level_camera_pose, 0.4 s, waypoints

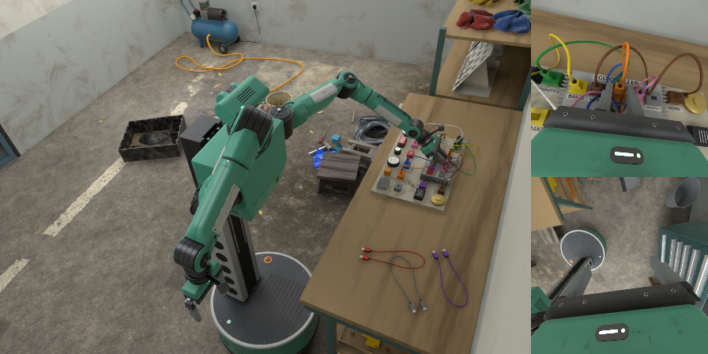R -284 1052 643, 0 100 0, -48 0 -88, 110. L 660 1389 1487, 66 66 -36, -48 0 -88, 25. Base. Camera 1471, -8 68 73, 99 12 0
R429763411500600500452500412110 L665847622566566464452500412025 B500500500

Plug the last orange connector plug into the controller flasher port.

L665842622565567464452500412023
